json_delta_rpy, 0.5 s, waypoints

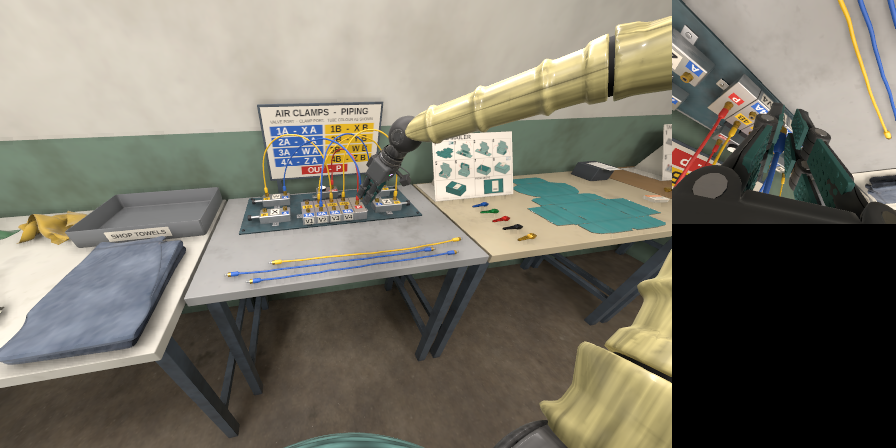R 731 -332 170, 40 22 -89, -48 88 0, 13. Base. Head -18 34. Camera 134 -29 509, 78 -26 -57, -32 -95 0

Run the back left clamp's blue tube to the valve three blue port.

{"arm": {"position": {"x": 134.8, "y": 50.4, "z": -36.1}, "rotation": {"roll": 0.9, "pitch": -2.2, "yaw": -1.7}, "grip": 0.00}, "base": {"forward": -0.1, "left": 0.0, "turn_left": 0.0}}
